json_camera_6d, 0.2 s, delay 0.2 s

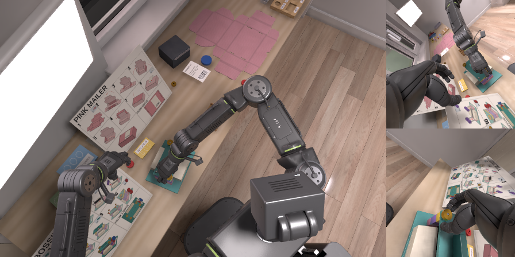R -95 187 1072, -6 42 91, -71 62 -34, 35, tips 13 16 104, 20 63 105, 5 63 105, -8 34 55, -18 33 49. L -229 131 865, -2 39 92, -49 80 -35, 40, tips 12 -13 104, 20 -66 105, 6 -66 105, -8 -34 55, -18 -33 50. Base. Camera 1178, 2 -38 -92
{"right": {"position": [-0.095, 0.187, 1.072], "rotation": [0.701, 0.663, -0.262, -0.711, 0.619, -0.335], "gripper": 0.035, "thumb": [0.013, 0.016, 0.104], "index": [0.020, 0.063, 0.105], "middle": [0.005, 0.063, 0.105], "ring": [-0.008, 0.034, 0.055], "little": [-0.018, 0.033, 0.049]}, "left": {"position": [-0.229, 0.131, 0.865], "rotation": [0.873, 0.457, -0.170, -0.487, 0.800, -0.350], "gripper": 0.040, "thumb": [0.012, -0.013, 0.104], "index": [0.020, -0.066, 0.105], "middle": [0.006, -0.066, 0.105], "ring": [-0.008, -0.034, 0.055], "little": [-0.018, -0.033, 0.050]}, "base": [0.000, 0.000, 0.000]}

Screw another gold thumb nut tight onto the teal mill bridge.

{"right": {"position": [-0.094, 0.188, 1.072], "rotation": [0.951, 0.292, -0.104, -0.308, 0.850, -0.427], "gripper": 0.035, "thumb": [0.013, 0.015, 0.105], "index": [0.020, 0.063, 0.105], "middle": [0.005, 0.063, 0.105], "ring": [-0.008, 0.034, 0.056], "little": [-0.018, 0.033, 0.050]}, "left": {"position": [-0.229, 0.130, 0.865], "rotation": [0.873, 0.457, -0.170, -0.487, 0.800, -0.351], "gripper": 0.040, "thumb": [0.013, -0.012, 0.104], "index": [0.020, -0.066, 0.105], "middle": [0.006, -0.066, 0.105], "ring": [-0.008, -0.034, 0.055], "little": [-0.018, -0.033, 0.050]}, "base": [0.000, 0.000, 0.000]}
